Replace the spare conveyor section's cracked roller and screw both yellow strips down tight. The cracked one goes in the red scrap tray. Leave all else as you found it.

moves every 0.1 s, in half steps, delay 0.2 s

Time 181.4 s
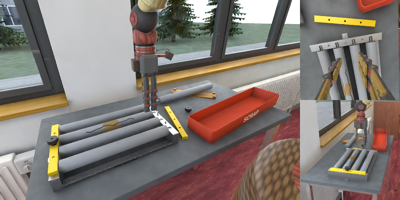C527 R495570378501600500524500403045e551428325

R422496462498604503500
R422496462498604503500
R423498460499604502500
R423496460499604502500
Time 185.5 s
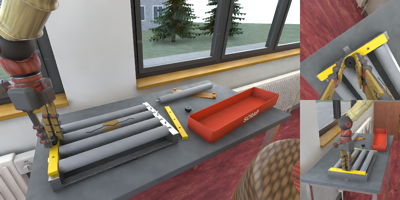C527 R424580344500600500496500600027e508452316

R503496500502382501500
R503496500502382501500
R503496500502380501490
R503496500503380500500
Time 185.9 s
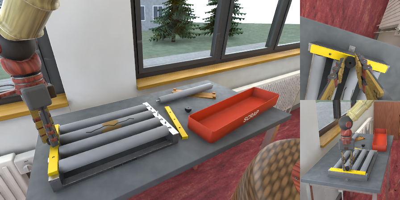C527 R424580344500600500414500551027e508452316

R502496501503380500500
R502496501502380501500
R502496501500382500500
R502496501503382500500
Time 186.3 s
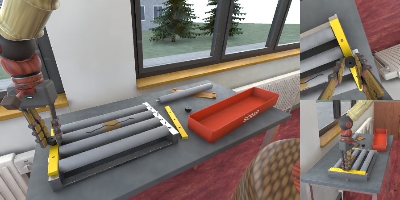C527 R424580344500600500407500464027e508452316

R502496501503380500500
R502496501503380500500
R502496501503380500500
R500496500503380500500
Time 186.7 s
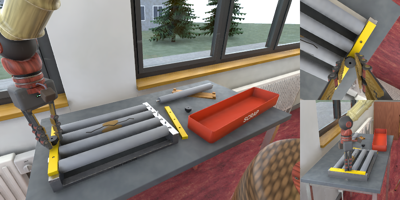C527 R424580344500600500459500409027e508452316

R500496500503382500500
R501496498503382500500
R501496498502380501500
R501496498502380501500
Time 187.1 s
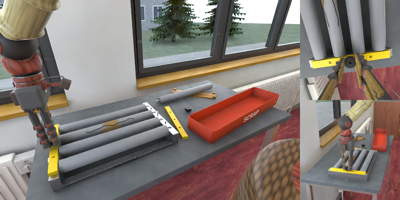C527 R424580345500600499555499417027e508453316

R501496498502380501500
R501496498502380501500
R501496498502382501500
R501496498502382501510
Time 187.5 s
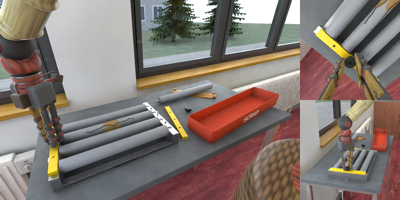C527 R424580345501600499598499481027e508453316

R503496500500380503500
R503496500500388503500
R503496500502430501500
hold
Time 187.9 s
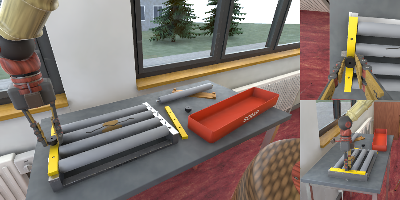C527 R424580344501600500576500565027e508453316

hold
hold
R503496500499500502500
hold
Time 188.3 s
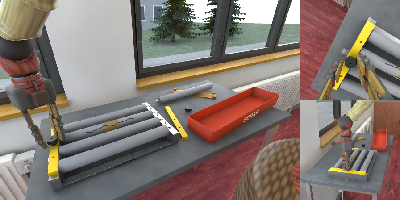C527 R424580344500600500553500585037e508452316

hold
R506496499500550500500
R506496499500600500500
R503496500500618500500
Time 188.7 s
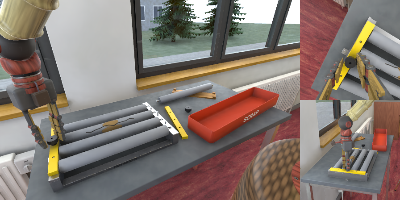C527 R424580344500600500553500585037e508452316

R503496500499618502500
R503496500499620502500
R504496501500620500500
R503496500500620500500
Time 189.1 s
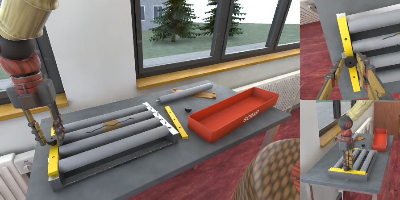C527 R424580344500600500598500521037e508452316

R503496500499618502500
R503496500499618502500
R504496501499620502500
R503496500500620500500
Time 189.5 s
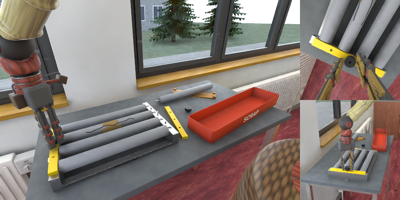C527 R424580344500600500577500436037e508452316

R503496500498618499500
R503496500497618500500
R504496501499620502500
R504496501499620502500
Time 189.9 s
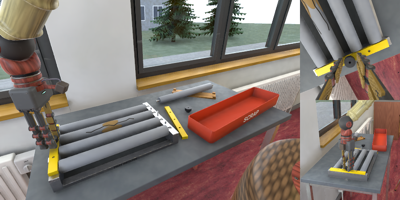C527 R424580344500600500487500401037e508452316

R503496500499618502500
R503496500500618500500
R503496500500620500500
R503496500499620502500
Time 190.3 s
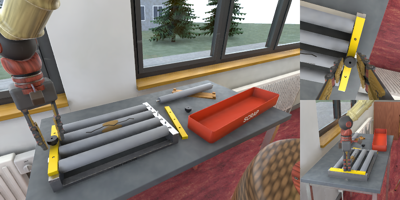C527 R424580344500600500420500439037e508452316

R503496500499620502500
R503496500499618502500
R503496500499618502500
R503496500499620502500
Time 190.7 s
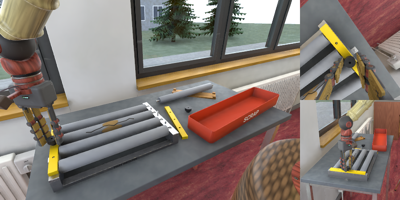C527 R424580344500600500407500536037e508452316

R503496500500620500483
R503496500498618499500
R503496500499610502500
R503496500499570502500
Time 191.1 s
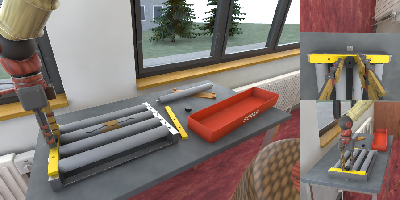C527 R424580344500600500469500595037e508452316

hold
R503496500500504500500
hold
hold
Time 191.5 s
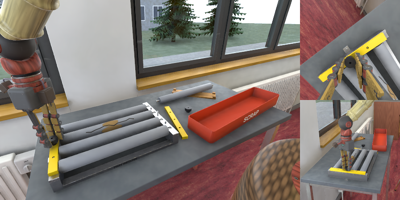C527 R424580344500600500511500599028e508452316

R503496500502498501490
hold
hold
R503496500500450500500
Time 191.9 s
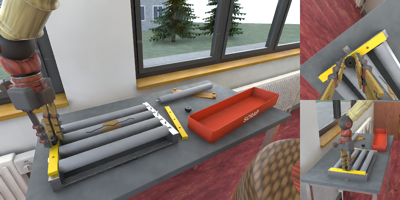C527 R424580344500600500511500599027e508452316

R503496500500400500500
R503496500502384501500
R503496500502382501500
R503496500503380500500
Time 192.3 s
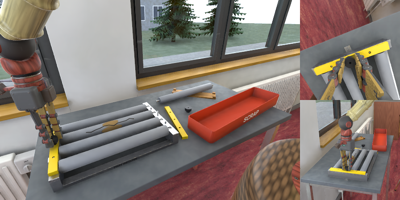C527 R424580344500600500474500597027e508452316

R502496501503380500500
R502496501502382501500
R502496501502382501500
R502496501502380501500
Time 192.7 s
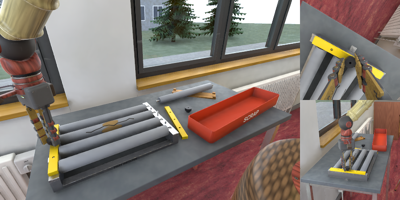C527 R424580344500600500409500541027e508452316

R502496501502380501500
R502496501502380501500
R502496501502380501500
R500496500502382501500
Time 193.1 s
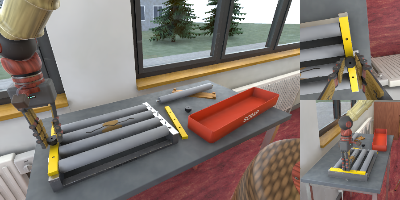C527 R424580344500600499417500444027e508452316

R500496500502382501500
R500496500502380501500
R500496500502380501500
R501496498502380501500
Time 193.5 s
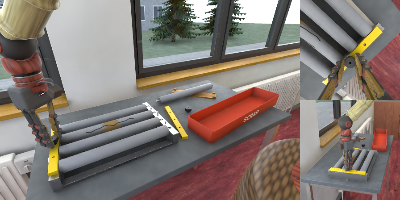C527 R424580344500600499480499402027e508452316

R501496498503380502500
R501496498503382502500
R501496498502382501500
R501496498502380501500
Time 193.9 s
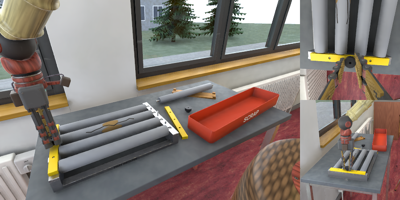C527 R424580344501600499573499432027e508453316

R501496498502380501500
R501496498502380501500
R503496500502380501510
R503496500500382503500
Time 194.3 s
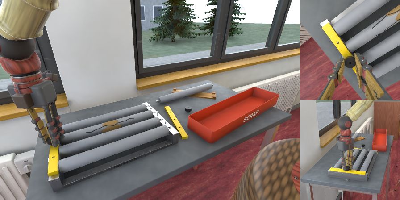C527 R424580344501600500599499514027e508453316

R503496500500390503500
R503496500502430501500
hold
hold
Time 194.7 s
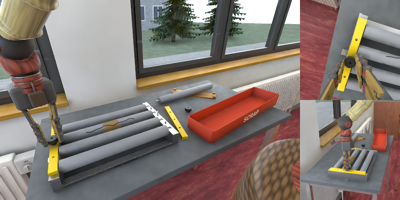C527 R424580344500600500556500583032e508452316

R506496499499500502500
hold
R503496500
hold
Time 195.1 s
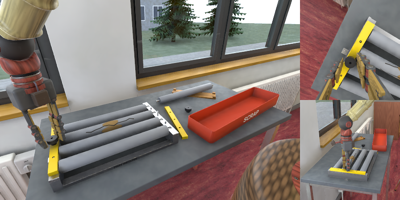C527 R424580344500600500553500585037e508452316

hold
hold
R503496500500550500500
R504496501500600500500
R504496501500618500500
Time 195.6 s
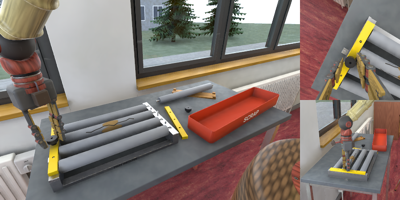C527 R424580344500600500556500583037e508452316

R503496500499618502500
R503496500499618502500
R503496500500620500500
R503496500500620500500
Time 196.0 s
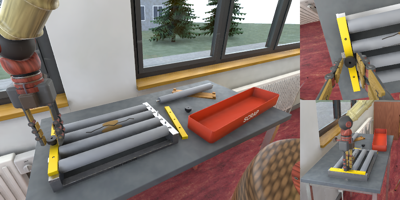C527 R424580344500600500598500520037e508452316

R503496500499620502500
R504496501499620502500
R504496501500618500500
R503496500500618500500
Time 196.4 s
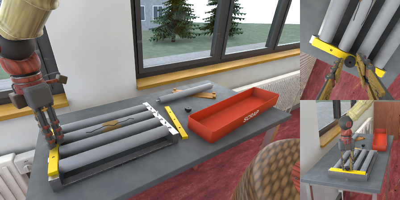C527 R424580344500600500569500427037e508452316

R501496498499620502500
R503496500499620502500
R504496501497618500500
R504496501497618500500
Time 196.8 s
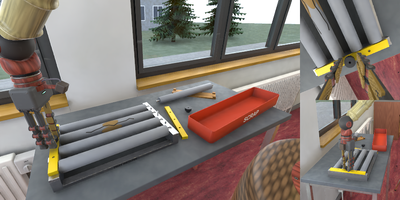C527 R424580344500600500498500400037e508452315

R502496501500620500500
R503496500500620500500
R504496498499618502500
R503496500499618502500
